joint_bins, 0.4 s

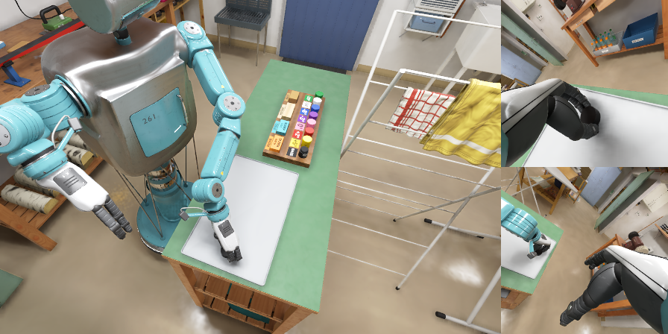R joints 110 89 -71 140 86 -87 51, 368 -330 308, 0 0 -100, 100 0 0, 96, tips 15 -12 123, 21 106 124, 4 106 125. L joints 75 -16 -91 51 36 -60 64, 545 -160 20, 0 0 -100, -96 28 0, 34, tips 15 -21 124, 24 -70 125, 7 -69 125. Torso joints 302. Base. Camera 745 -373 797, -34 53 -78, 81 58 4

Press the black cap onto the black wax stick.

128 128 128 128 128 128 128 255 128 128 128 128 128 128 128 128 128 135 134 133 142 131 117 128 43 129 117 124 127 135 126 127 134 126 128 128 128 128
